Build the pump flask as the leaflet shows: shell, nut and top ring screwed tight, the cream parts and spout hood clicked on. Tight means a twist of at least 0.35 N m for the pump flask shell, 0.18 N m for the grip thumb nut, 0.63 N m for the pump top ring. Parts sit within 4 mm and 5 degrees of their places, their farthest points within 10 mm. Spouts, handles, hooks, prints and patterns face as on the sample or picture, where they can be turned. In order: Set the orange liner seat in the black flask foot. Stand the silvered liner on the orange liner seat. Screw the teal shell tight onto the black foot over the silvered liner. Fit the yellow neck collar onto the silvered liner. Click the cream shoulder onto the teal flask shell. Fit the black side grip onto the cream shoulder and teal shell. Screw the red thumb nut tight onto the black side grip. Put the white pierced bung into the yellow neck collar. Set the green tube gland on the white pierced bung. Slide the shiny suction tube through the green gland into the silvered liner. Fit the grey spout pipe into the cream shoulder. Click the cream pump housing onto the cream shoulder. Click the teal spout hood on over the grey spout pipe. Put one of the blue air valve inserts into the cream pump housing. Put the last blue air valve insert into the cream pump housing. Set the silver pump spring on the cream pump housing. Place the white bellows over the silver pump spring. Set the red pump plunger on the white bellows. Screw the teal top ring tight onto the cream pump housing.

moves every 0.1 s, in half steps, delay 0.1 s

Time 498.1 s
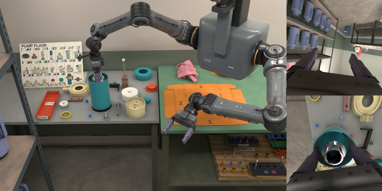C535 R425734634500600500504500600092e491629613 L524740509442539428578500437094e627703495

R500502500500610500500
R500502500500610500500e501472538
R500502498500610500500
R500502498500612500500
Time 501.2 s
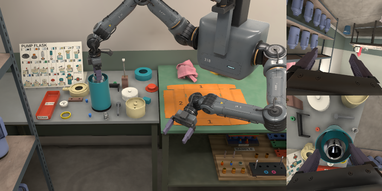C535 R425730634500600500529500404085e493615640 L524740509442539428578500438094e627703495

R500500500500488500509
R500500500500472500500
R500500500500456500500
R498500500500440500500
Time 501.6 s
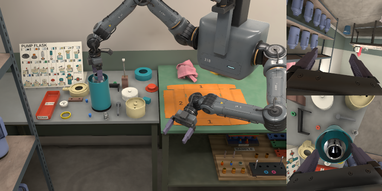C535 R425730634500600500548500412094e493615638 L524740509442539428578500438094e627703495

R498500500500424500500
R500500500500414500500
R500500500500412500500
R500500500500412500500
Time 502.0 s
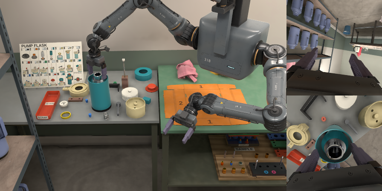C535 R425730634500600500591500457094e493617631 L524740509443539428578500438094e627703495

R500502500500410500500
R500502500500410500500
R500500500500410500500
R500500500500412500500e499512478
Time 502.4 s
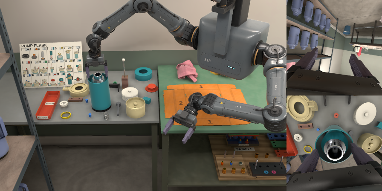C535 R425730634500600500597500526094e493619624 L524740509443539428578500438094e627703495

R502500500500412500500
R500500500500410500500
R500500500500410500500
R500502500500412500500
